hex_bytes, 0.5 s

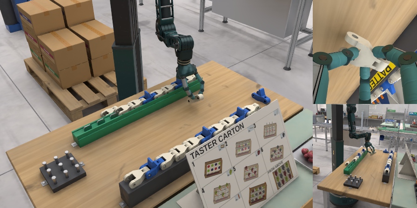R 146 843 1204, 33 80 -50, 45 -60 -66, 27, tips 0 -20 153, 20 11 152, -19 11 152. Base. Camera 921, -2 59 81, 100 4 0

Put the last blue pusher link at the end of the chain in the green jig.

41780371F8D79253BFEAE8008008007F27F97F780D7F37F9800800800
